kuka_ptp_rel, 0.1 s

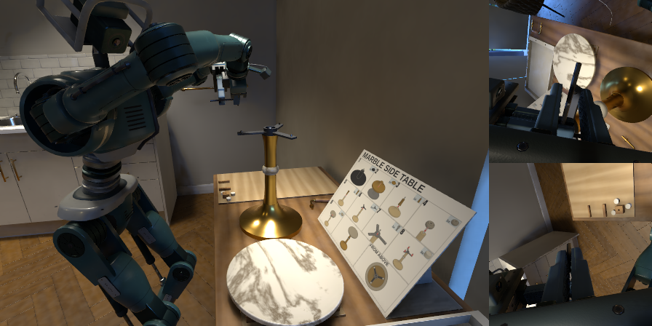R joints 113 17 -93 93 -47 53 58, 395 124 444, -12 68 -72, 15 -71 -69, 5. L joints 114 69 -86 128 127 -61 70, 347 118 450, 13 -70 -70, -11 69 -71, 21. Torso joints 403. Base. Camera 496 -785 559, -8 93 -35, 100 8 -4

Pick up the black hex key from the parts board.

R: GRIP(0.0)
L: GRIP(25.8)
